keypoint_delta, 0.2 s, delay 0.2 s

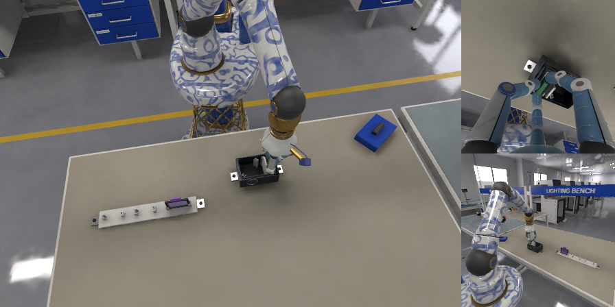R 99 734 415, -2 100 0, -99 -2 -15, 19, tips 0 -4 144, 21 10 146, -22 10 146. Base. Camera 1663, -3 86 51, 100 4 0

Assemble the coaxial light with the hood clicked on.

R500486500530501504471500495t500477502i510506500m491507500 B500500500
